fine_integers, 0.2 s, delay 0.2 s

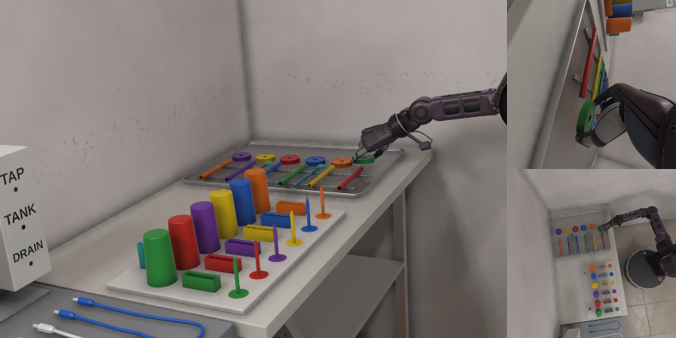R 367 -587 39, 38 -60 -71, 86 51 3, 33, tips 13 11 105, 12 77 106, 5 37 57, -8 33 50, -18 33 45. Base. Camera 372 1144 555, 16 -94 -29, -99 -14 -9
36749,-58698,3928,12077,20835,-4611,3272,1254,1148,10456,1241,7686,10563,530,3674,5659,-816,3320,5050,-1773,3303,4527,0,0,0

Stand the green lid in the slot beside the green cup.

40795,-49695,7771,14301,21412,-3045,1804,1363,2197,10293,1284,6642,10605,530,3679,5420,-817,3374,4824,-1779,3437,4354,-2,0,0
